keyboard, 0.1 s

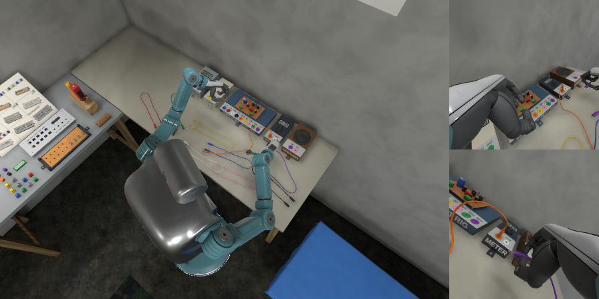R 219 1426 696, 15 95 26, 63 -30 72, 1, tips 18 35 106, 19 56 108, 7 45 63. L -55 1262 918, 30 87 -40, -80 0 -59, 9, tips 17 -30 106, 18 -64 108, 6 -43 74. Base. Camera 1527, -3 90 44, 100 3 0

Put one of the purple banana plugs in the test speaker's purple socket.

R> d8 r6 s1 k2 q3 l5 x1
